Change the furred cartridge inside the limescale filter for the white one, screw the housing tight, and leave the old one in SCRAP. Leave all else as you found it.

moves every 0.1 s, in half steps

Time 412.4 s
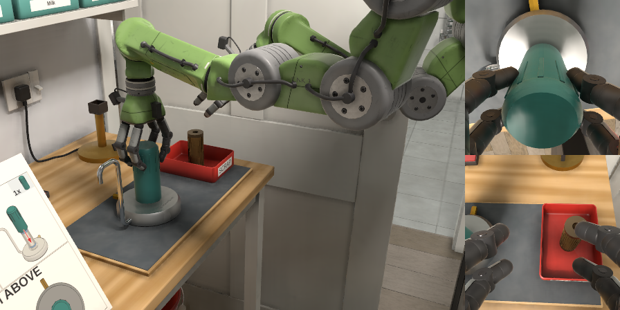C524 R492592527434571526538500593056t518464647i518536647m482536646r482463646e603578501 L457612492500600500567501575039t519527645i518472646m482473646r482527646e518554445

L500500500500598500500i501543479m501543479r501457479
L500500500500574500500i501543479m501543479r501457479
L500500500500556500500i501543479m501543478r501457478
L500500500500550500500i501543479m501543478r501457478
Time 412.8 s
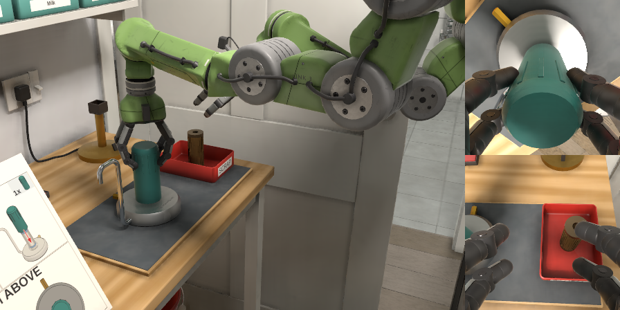C524 R492592527434571527538500593056t518464647i518536647m482536646r482463646e603578501 L457613492499600500596501529039t519527645i518472646m482473646r482527646e518551445

L500500500500544500500i501543479m501543478r501457478
L500500500500526500500i501543479m501543478r501457478
L500500500500510500500i502543479m502543478r502457478
Li502543479m502543478r502457478
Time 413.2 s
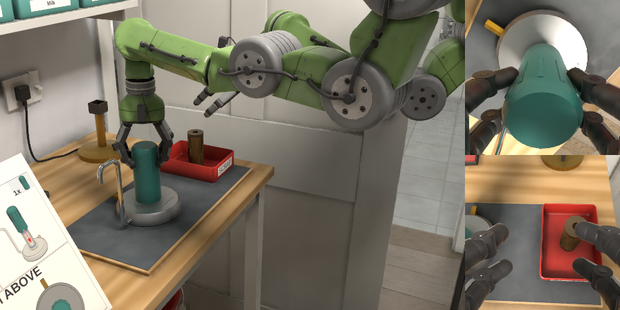C524 R492592527434571527538500593056t518464647i518536647m482536646r482463646e603578501 L457613492499600500599501512039t519527645i518472646m482473646r482527646e518549445

Li502543479m502543478r502457478
Lt499477492i501534487m501534486r501466486
Lt500492498i500512497m500512497r500488497
Lt500501500i500500501m500500501r500500501
Lt500501500i500499500m500499500r500501500
Lt500501500i500498500m500498500r500501500
Lt500501499i500498499m500498499
Lt500505500i500494500m500494500r500505500
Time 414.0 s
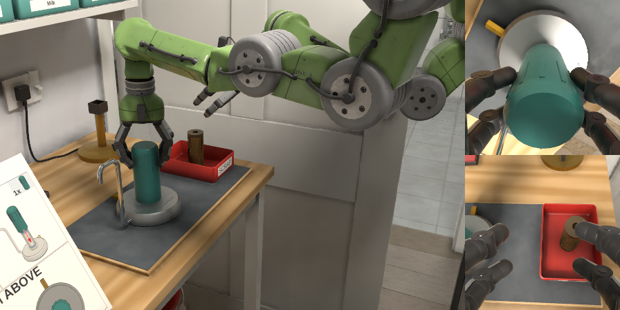C524 R491592527434571527538500593056t518464647i518536647m482536646r482463646e603578501 L457613493499600500599501512045t520531646i518470646m482470646r482531646e518548445

Lt499507500i500493500m500492500r500507500
Lt499506501r500507500
Lt499503501i500497501m500497501r500504500
L504498498500492500500t500500501r500501501
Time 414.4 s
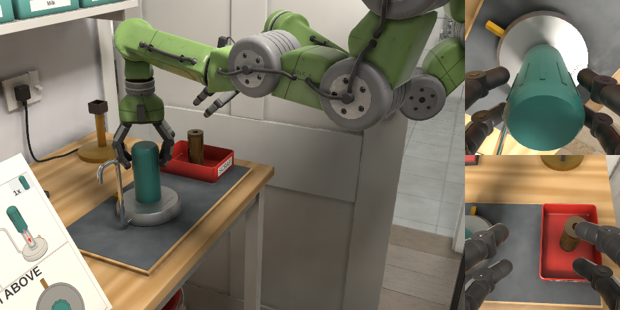C524 R491592528434571526538500593056t518464647i518536647m482536646r482463646e603578501 L457613493499600500599501513058t519537646i518463646m482463646r482538646e518548445

L504498498500456500500r500499500
L502498499500416500500r500499500
L501498497500398500500
L501498497500394500500
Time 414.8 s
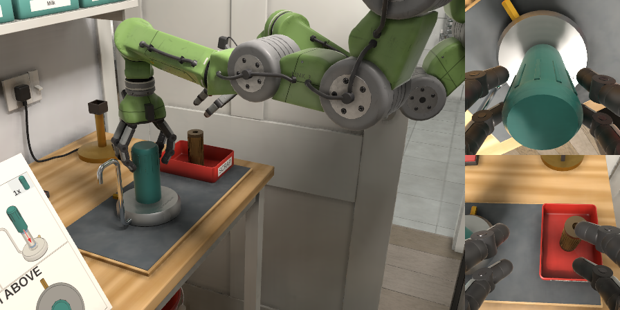C524 R492592527434571526538500593056t518464647i518536647m482536646r482463646e603578501 L457613493500600500580500561058t519537647i518463647m482463647r482537646e518551445

L502498499500394500500
L502498499501396502500
L502498499501396502500
L504498498500396500500
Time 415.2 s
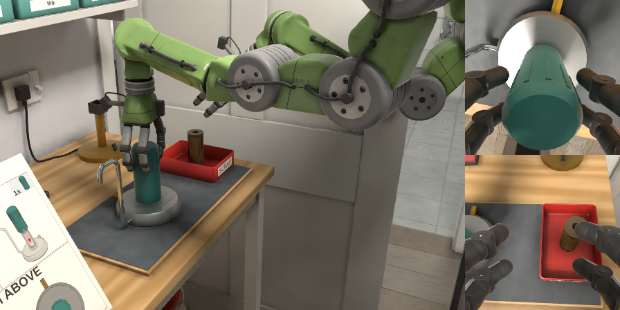C524 R491592527434571526538500593056t518464647i518536647m482536646r482463646e603578501 L457613493500600500512500599058t519537647i518463647m482463647r482537646e518555445

L502498499500396500500
L502500499500396500500
L502498499500396500500
L502498499500394500500
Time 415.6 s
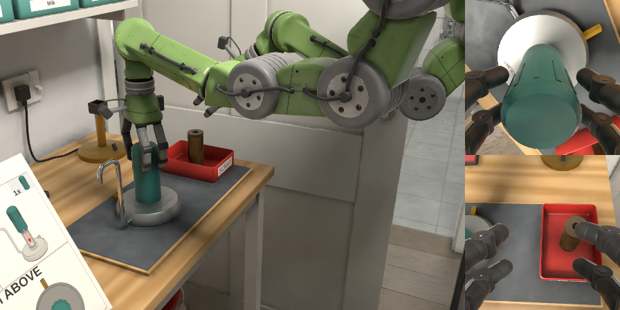C524 R491592527434571526538500593056t518464647i518536647m482536646r482463646e603578501 L457612493500600500438500578058t519537647i518463647m482463647r482537646e518558445

L502498499500396500500
L502498499500396500500
L502498499500394500500
L502500499500396500500
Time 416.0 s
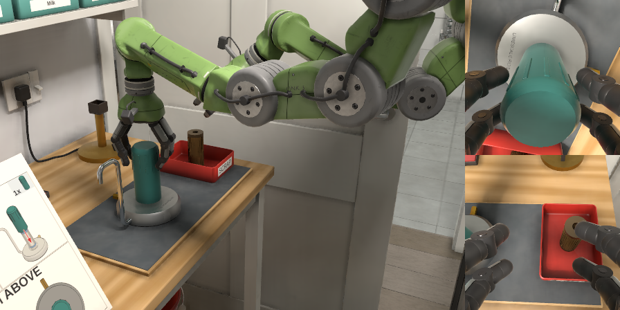C524 R491592527434571526538500593056t518464647i518536647m482536646r482463646e603578501 L457612493500600500401500510058t519537647i518463647m482463647r482537646e518561445

L504500498500396500500
L501498497500396500500
L502498499500394500500
L502498499500394500500
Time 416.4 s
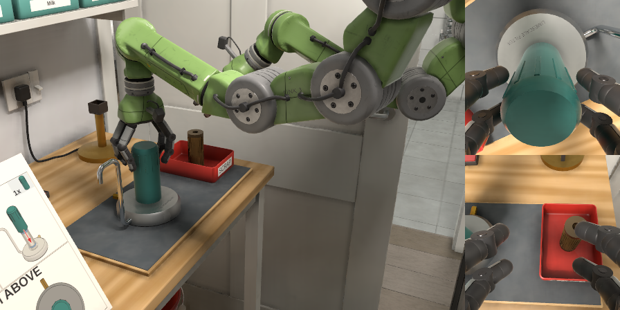C524 R491592527434571526538500593056t518464647i518536647m482536646r482463646e603578501 L457612493500600500423500436058t519537647i518463647m482463647r482537646e517564446

L502498499500396500500
L501498497500396500500
L504498498500396500500
L502498499500396500500
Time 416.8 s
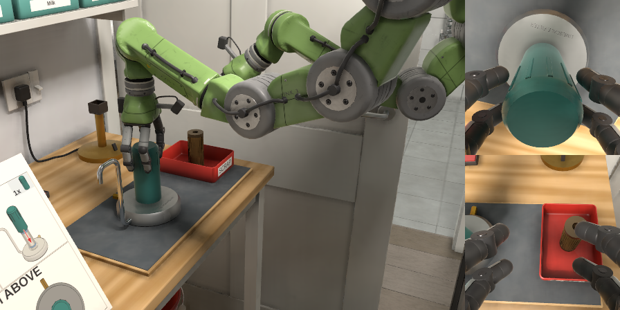C524 R491592527434571526538500593056t518464647i518536647m482536646r482463646e603578501 L457612493500600500491500400058t519537647i518463647m482463647r482537646e517567446

L502498499500396500500
L502498499500394500500
L502498499500394500500
L504498498500396500500
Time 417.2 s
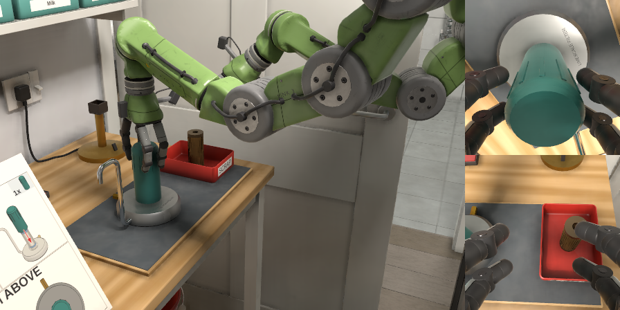C524 R491592527434571526538500593056t518464647i518536647m482536646r482463646e603578501 L457612493500600500565500424058t519537647i518463647m482463647r482537646e516568446

L501498497500396500500
L501498497501396502500
L502498499501396502500
L504498498500402500500
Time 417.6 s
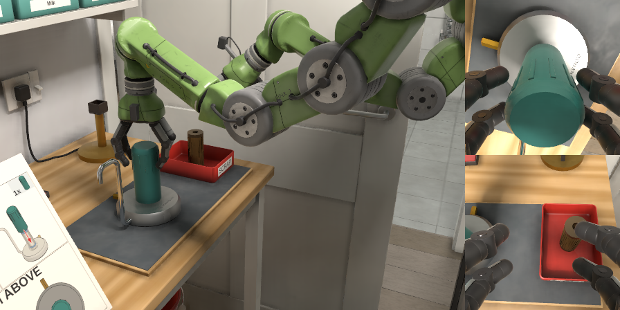C524 R491592527434571526538500593056t518464647i518536647m482536646r482463646e603578501 L457612493500600500600500493058t519537647i518463647m482463647r482537646e516570447

L504498498500438500500
L502498499
hold
hold
